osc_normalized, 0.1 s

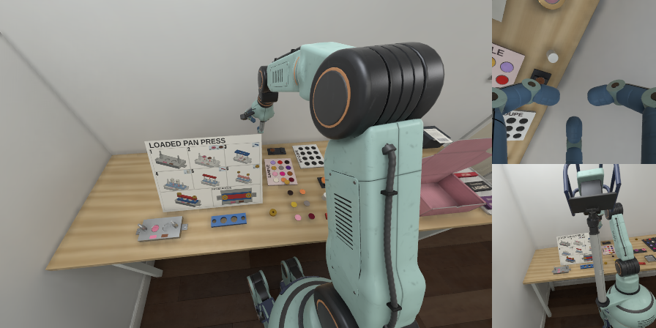R 609 -68 210, 37 -3 -93, 89 -27 37, 33, tips 0 -25 133, 21 12 133, -21 12 133. Base. Camera 50 185 659, 61 -21 -77, -33 -95 0

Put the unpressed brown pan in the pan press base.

[-0.001, -0.078, -0.126, 0.009, 0.091, 0.000, 0.53, 0.000, 0.000, 0.000, 0.000, 0.000, 0.000, 0.000, 0.000, 0.000, 0.000, 0.000, 0.000]
